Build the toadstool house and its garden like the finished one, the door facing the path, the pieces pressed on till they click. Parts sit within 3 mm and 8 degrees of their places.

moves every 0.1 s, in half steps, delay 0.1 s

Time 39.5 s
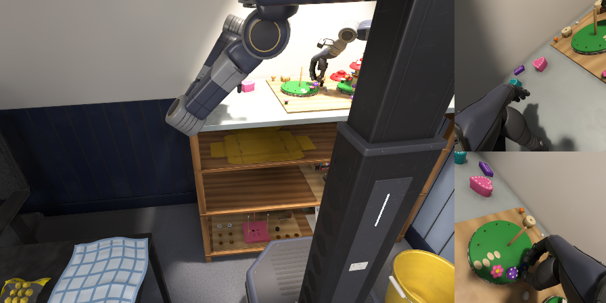C533 R598591535500600500460500592013t515532624i524559626m506561625r490541566l479539560e677535472 L507579489500600500510500401096t515512623i521394624m504394625r487393622l472396602e469575415

Rt500505500i500493499m500495500
R499502498t500505500m500495500
R499508498t500505500m500495500
R501512497t500505500m500495500
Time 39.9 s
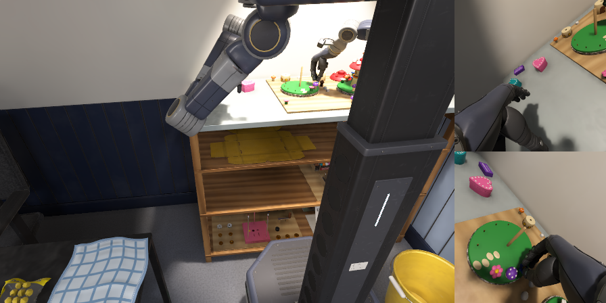C533 R598591535500600500460500592001t515538625i524552625m506555625r490541566l479539560e677535472 L507579489500600500510500401096t515512623i521394624m504394625r487393622l472396602e469575415

R501512497t500502499i499499500m500499499
R501516497t501508497i499496499m500497498r500500499l500501499
R502520499t502514495i498494498m499495497r500500497l500500497 L500500500
R504524499t502516495i498493498m499494498l501500497
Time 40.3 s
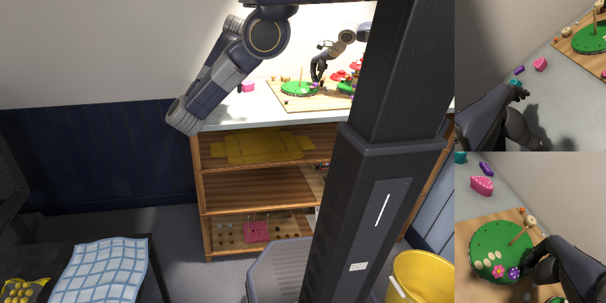C533 R597592535500600501460499592000t514540624i524550625m506552624r490541566l479539560e677537472 L507579488500600500510500401096t515512623i521394624m504394625r487393622l472396602e469575415

Rt502515495r500500497l501500497
Rr500500497l501501497
Rt502514495
Rr500500497l500500498
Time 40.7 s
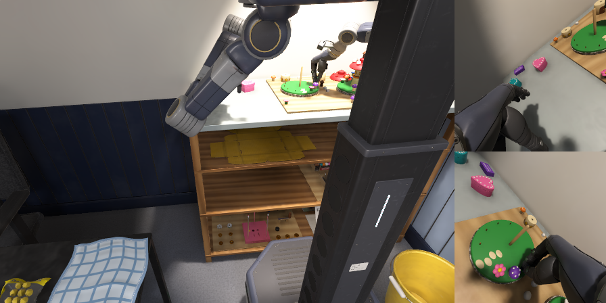C533 R598593535500600500460499592000t514541624i523548625m506549624r490540562l479539556e677537471 L507579488500600500510500401096t515512623i521394624m504394625r487393622l472396602e469575415

R504520502m500496498r500500497l500500498
R503508501l500500498
R502496499
R501490497t502506497i500502499m500502499r499500501l500500501
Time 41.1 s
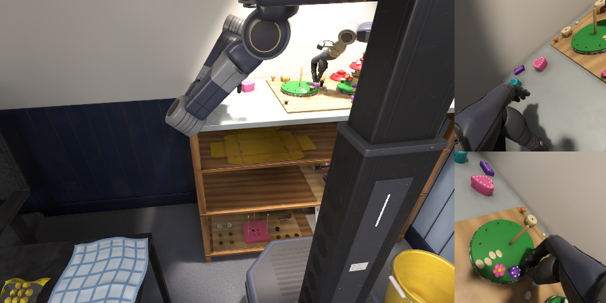C533 R598592535500600500460500592000t514542624i523548625m506549624r491540558l479540553e677537472 L507579489500600500510500401096t515512623i521394624m504394625r487393622l472396602e469575415

R503484493503500501500t501492500i502512501m500513501r500499503l500500503
R513482480503496501500t500482500i502520501m500519501r500500506l500499503e517486486
R525484465501490502500t500481501i501516500m500517501r500500505l500499506
R537492447500484500500i499512500
